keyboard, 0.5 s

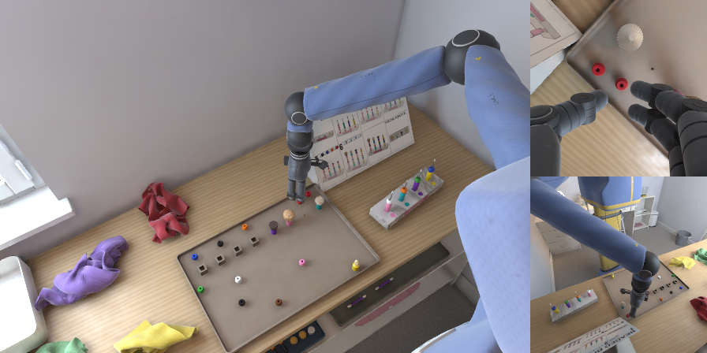R 43 1183 864, 0 100 0, -26 0 -96, 25, tips 0 -24 177, 15 23 178, -15 23 178. Base. Camera 1258, -5 79 61, 100 6 0

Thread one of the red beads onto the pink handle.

> d2 f27 s2 i2 q3 x6 thumb 0 3 0 index 0 -2 0 middle 0 -1 0
